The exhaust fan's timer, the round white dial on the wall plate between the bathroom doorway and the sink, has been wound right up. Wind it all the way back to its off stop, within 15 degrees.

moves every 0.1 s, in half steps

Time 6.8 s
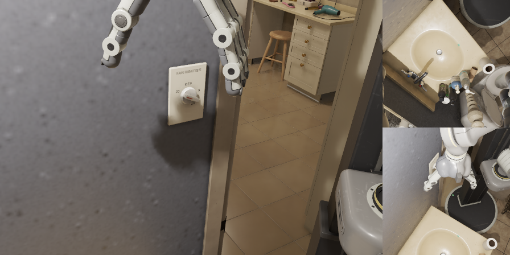C529 R501546377500600500596500473152t500408676i530590678m500590678r470590678e599490385

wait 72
Ri500507497r500507497
Ri500517491r500517491
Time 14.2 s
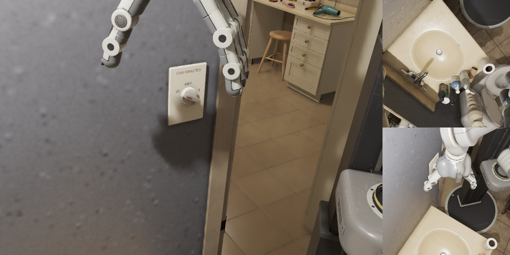C529 R501546377500600500596500473152t500408676i530591678m500590678r470591678e599490385

Ri500523487r500523487
Ri500522486r500522486
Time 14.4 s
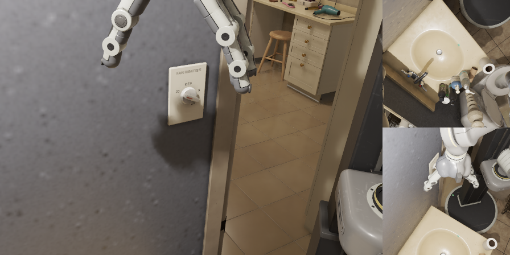C529 R501546377500600500596500473152t500408676i530600673m500590678r470600673e599490385

Ri500516489r500516489
Ri500511492r500511492
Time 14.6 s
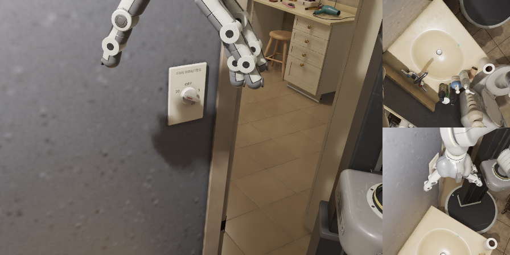C529 R501546377500600500596500473152t500407676i530616663m500590678r470616663e599490385

Ri500507495r500507495
Ri500505496r500505496
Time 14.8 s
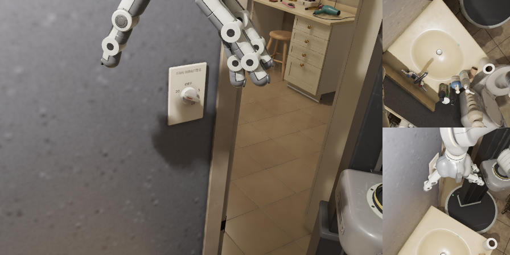C529 R501546377500600500596500473152t500407676i530622659m500590678r470622659e599490385

hold
Rt500503500m500497500
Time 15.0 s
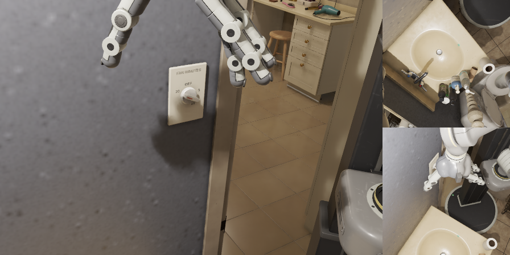C529 R501546377500600500596500473152t500407676i530624658m500590678r470624658e599490385

R496508492494510504500t500512500i500501499m500489500r500501499
R491520484488522508500m500489500
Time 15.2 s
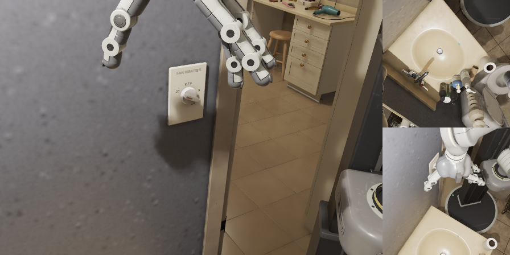C529 R501547376499600498596501470151t500411677i530624657m500586679r470624657e599490385

R483530475481534513500t500510499m500489499
R475538467475546517500t500508499m500490499
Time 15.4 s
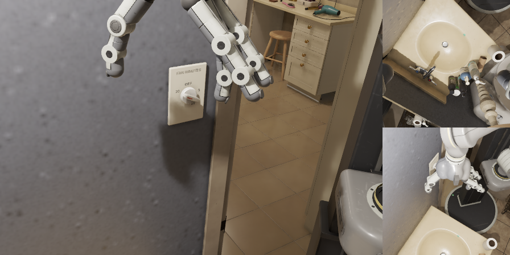C529 R499550373494599492591503458136t500419676i530625657m500578678r470625657e601490385

R469542465469554519500t500507500m500489500
R463544464465560521500t500507500m500488500
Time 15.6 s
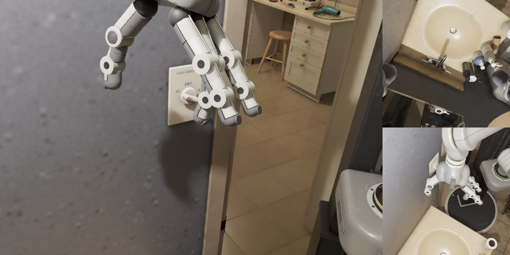C529 R495555369484597483580503440125t500423676i530625657m500571678r470625657e604490385

R461542468463564523500t500507500m500488500
R461542472463562523500t500507500m500488500
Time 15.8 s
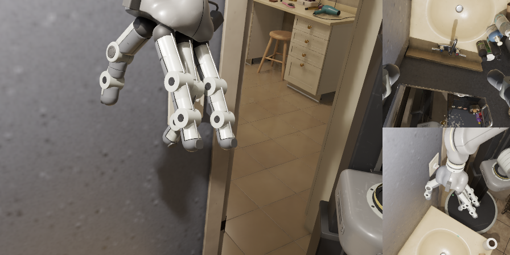C529 R490560365472593476563499422113t500427676i530625657m500564678r470625657e608490385

R463540478461562522500t500508500m500488500
R463538484459562524500t500508499m500488500
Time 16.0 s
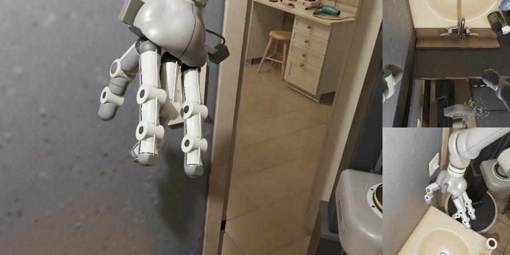C529 R485565362458586471543491410103t500431676i530625657m500557678r470625657e612490385

R462534490461562524500t500509500m500488500
R466530495461562524500t500509500m500488500
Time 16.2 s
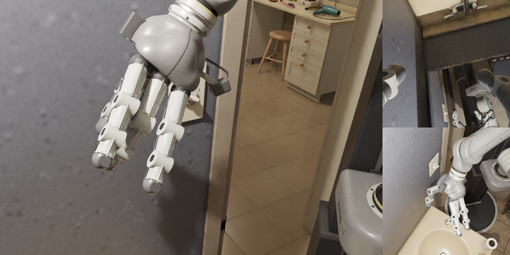C529 R482568361447580470527482405094t500435676i530625657m500551678r470625657e615490384

R470528501463562525500t500509500m500488500
R476524511465560525500t500510500m500488500
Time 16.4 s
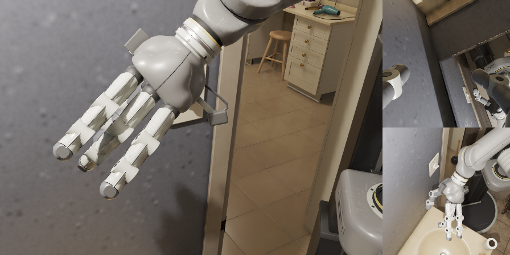C529 R477572361431568475501466406079t500440676i530625657m500543678r470625657e617490384

R485518513471550521500t500510500m500488500
R493512516481538515500t500509500m500495500
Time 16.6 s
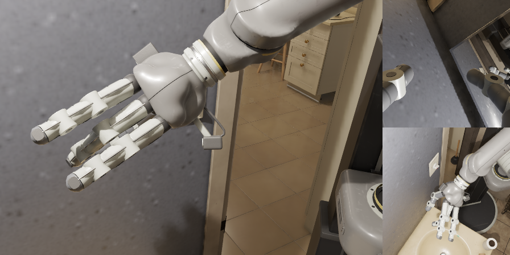C529 R475574363422560482486455412067t500446676i530625657m500536678r470625657e618490384

R495506514485530513500t500511500m500495500
R496506510486528511500t500512500
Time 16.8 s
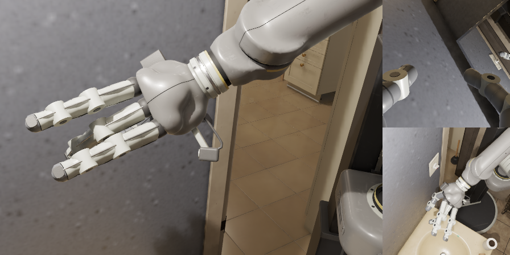C529 R474574364418556487479451416060t500450676i530625657m500533678r470625657e618490385

R497508514483532513500t500512500
R501508522479544519500t500512500
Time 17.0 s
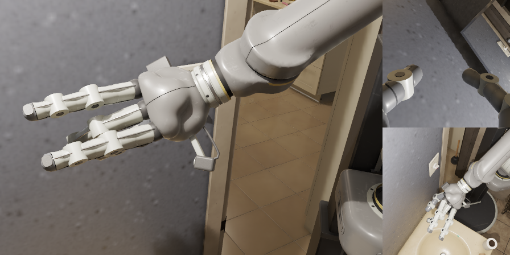C529 R474575366415552493472444422052t500456676i530625657m500531678r470625657e617490386

R509508526473556523500t500505499i500499501m500491498r500499501
R519508533471560527500t500504500i500500501m500499500r500500501
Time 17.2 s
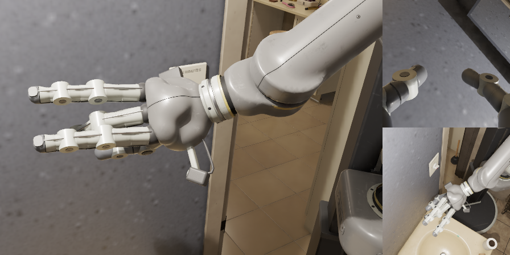C529 R474576370410543509461432438043t500463676i530625657m500530678r470625657e615490386

R527506535473560529500t500505499i500499501m500494499r500499501
R537504536471560531500t500503500i500500499m500504501r500500499
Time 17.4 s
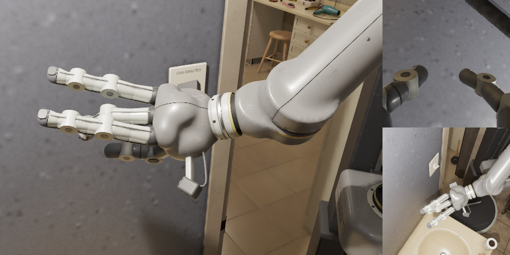C529 R477576374410535526457421456039t500465676i530625657m500527677r470625657e611490384

R547506536471560533500
R555506536473558535500t500501500i500504496r500504496
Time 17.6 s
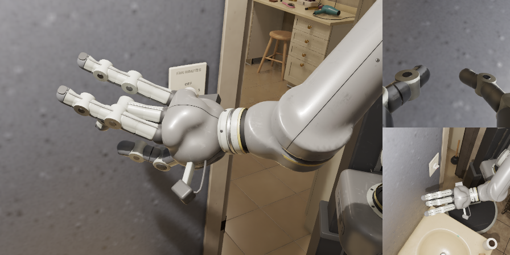C529 R483576379414528542460412475039t500467676i530621661m500529678r470621661e607490383

R561506536472556537500i500505496r500505496
R564508541474552541500
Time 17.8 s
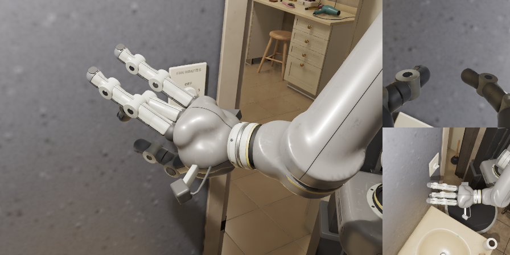C529 R490577383420522557469405493040t500467676i530622660m500530678r470622660e602490380

R568510547476552543500
R570510549478550545500i500501499r500501499
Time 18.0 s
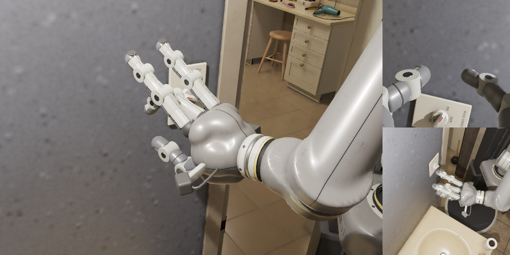C529 R496578387427517566481402504040t500467676i530624657m500530678r470624657e597491378

R570510551480546547500
R566508549486540545500
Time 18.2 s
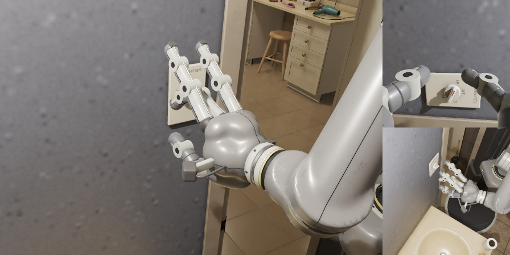C529 R506579394440510580506402516040t500467676i530625657m500530678r470625657e593492375

R560508544490536542500
R549506536493528534500
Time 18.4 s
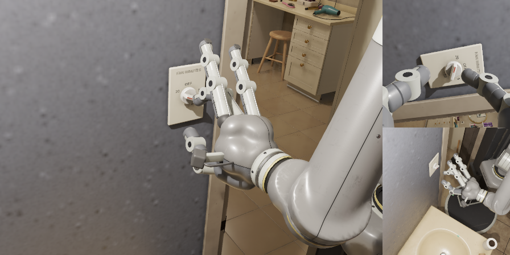C529 R513579399450504587524405519040t500467676i530625657m500530678r470625657e588493373

R533504523497520524500
R518502513500510512500
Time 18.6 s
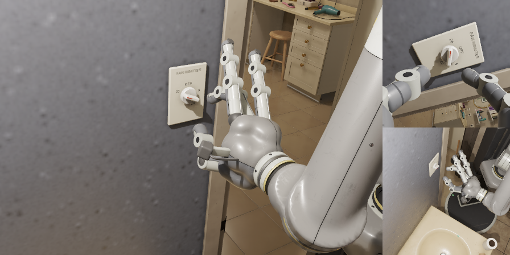C529 R518580402457501590535408518040t500467676i530625657m500530678r470625657e586494372

hold
hold
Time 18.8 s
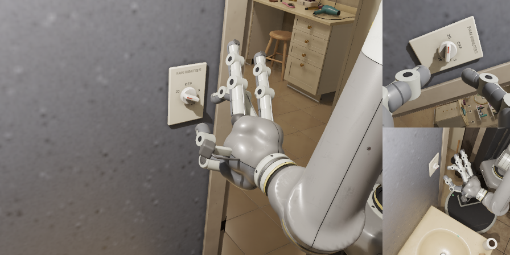C529 R518580403457500590536408517040t500467676i530625657m500530678r470625657e585494372

hold
hold
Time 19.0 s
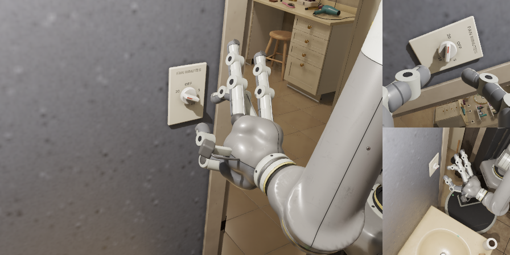C529 R518580403458500591536408517040t500467676i530625657m500530678r470625657e585494372

hold
hold
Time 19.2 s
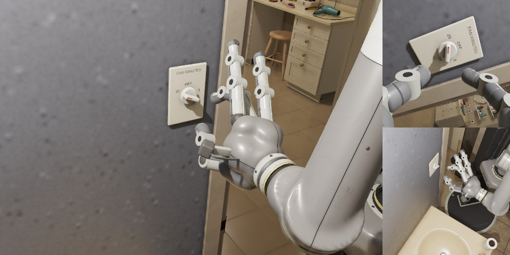C529 R518580403458500591536408517040t500467676i530625657m500530678r470625657e585494372

hold
hold
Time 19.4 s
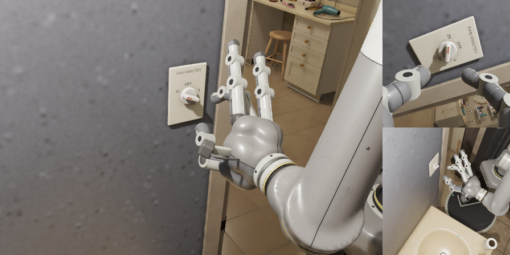C529 R518580403458500591536408517040t500467676i530625657m500530678r470625657e585494372

hold
hold
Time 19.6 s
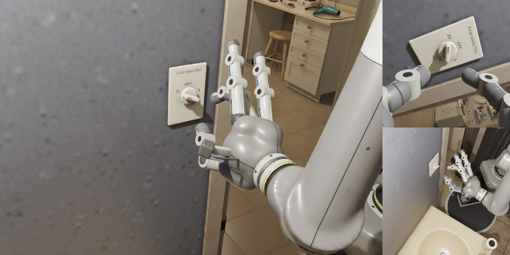C529 R518580403458500591536408517040t500467676i530625657m500530678r470625657e585494372

hold
hold
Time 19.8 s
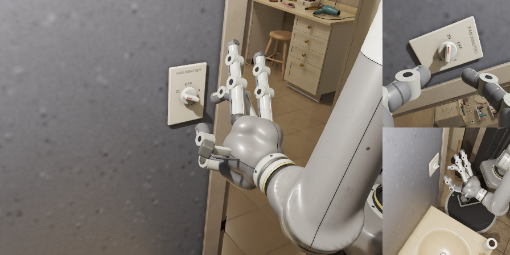C529 R518580403458500591536408517040t500467676i530625657m500530678r470625657e585494372

R491496514t500505500m500495500
R481494529500498500500
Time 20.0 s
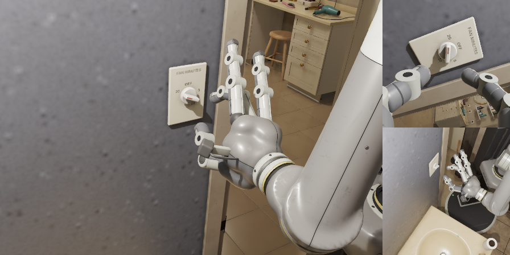C529 R517579404458500591536408517039t500468676i530625657m500530678r470625657e585494372

R474494539m500495500
R476494539500498498500t500505500m500495500
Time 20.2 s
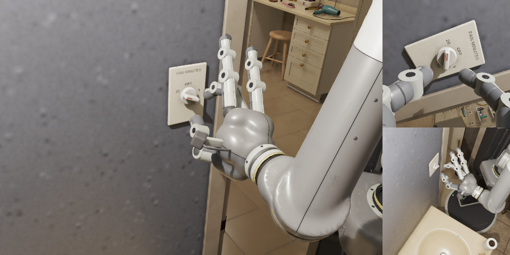C529 R515579408457500590536408517032t500471676i530625657m500526678r470625657e586494374

R479496531500496498500t500504500m500495500
R485498523t500504500m500495500
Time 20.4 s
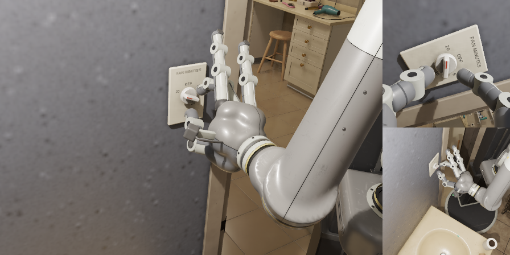C529 R512578412456501590535408518027t500473676i530625657m500523678r470625657e587493375

R491498516t500504500m500495500
R496500508t500504500m500495500
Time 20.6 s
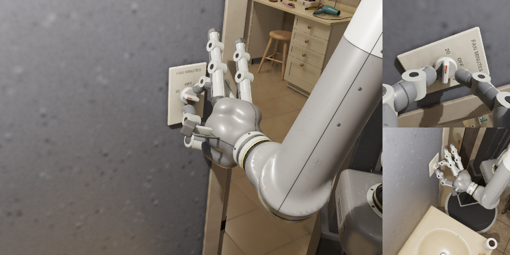C529 R511578414456501590535408518022t500475676i530625657m500520678r470625657e587493376

R498500502t500504500m500495500
R500500500500500498500t500504500m500495500
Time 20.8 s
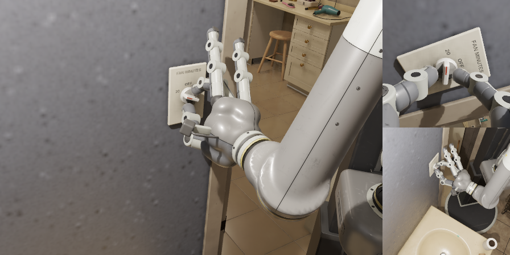C529 R511578414456501590535408518018t500477676i530625657m500518678r470625657e587493376

Rt500504500m500499500
Rt500504500
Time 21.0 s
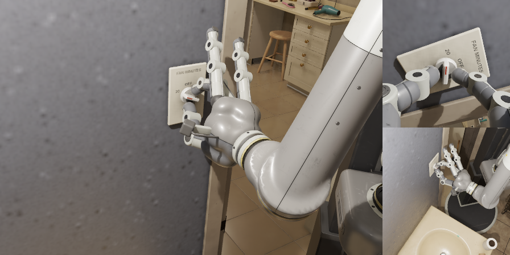C529 R511578414456501590534408518015t500479676i530625657m500517679r470625657e587493376

Rt500504500m500500499
Rt500504500
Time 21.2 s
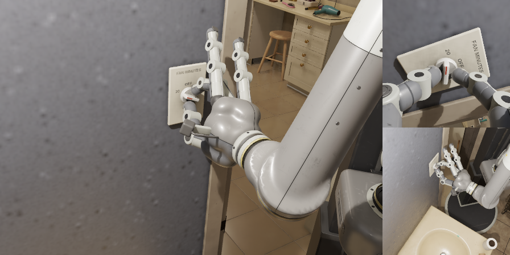C529 R511578414456501590534408518012t500482676i530625657m500518678r470625657e587493376

Rt500504500
R500500500502500496500t500504500
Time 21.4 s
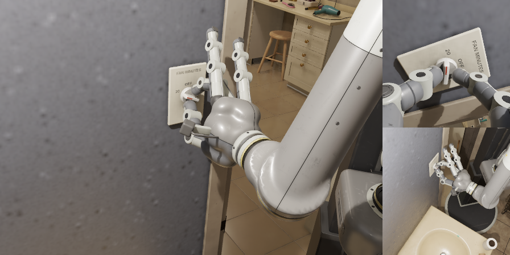C529 R511578414456501590534408518011t500484676i530625657m500518678r470625657e587493376

R500500500511500480500t500501500m500496499r500499500
R500500500522500459500t500505497i500496503m500489496r500496503
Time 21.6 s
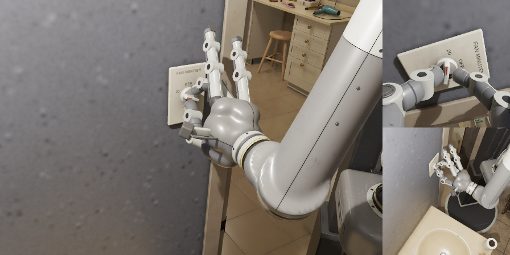C529 R511578414456501590528405515010t500484676i530625657m500518678r470624657e587493376

R500498502531500437500t500509496i500493506m500483494r500493506
R500500502539498422500t500510495i500493506m500482493r500492506
